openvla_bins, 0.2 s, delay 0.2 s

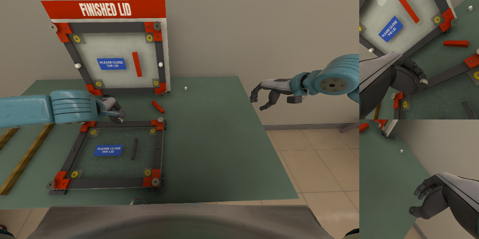R 320 -65 486, 0 58 82, -30 -78 55, 30, tips 15 24 124, 24 70 125, 7 69 126. L -248 -3 487, 0 57 82, 26 80 -55, 8, tips 15 -35 124, 25 -58 125, 6 -58 125. Base. Head 0 55. Camera 500, 0 -57 -82

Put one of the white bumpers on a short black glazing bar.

128 128 128 128 128 128 80 128 128 128 128 128 128 128 128 128 128 128 128 128 128 128 0 128 128 128 128 128 128 128 128 128 126 127 145 128 128
